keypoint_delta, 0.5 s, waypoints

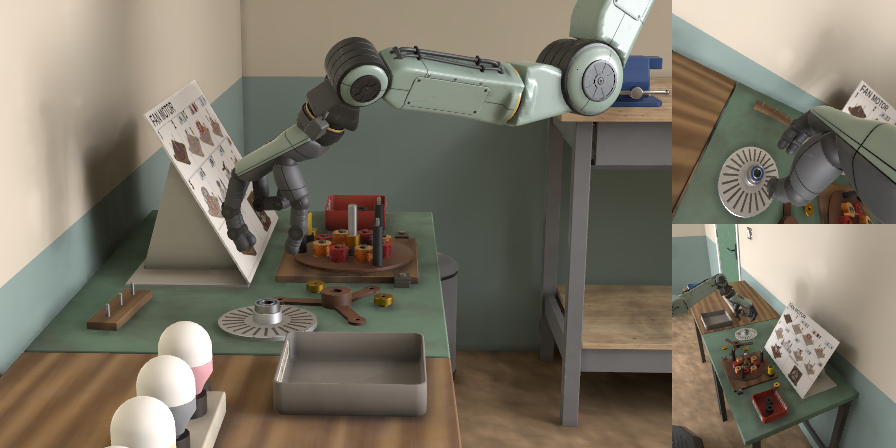R -94 392 1465, 0 100 1, -91 0 42, 51, tips 20 21 148, 30 91 150, 8 91 150, -13 48 79. Base. Camera 511, 0 25 97, 100 1 0

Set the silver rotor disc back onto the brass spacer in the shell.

R497570494505499496494500494t500499501i500502500m499501500r500500501 B500500500
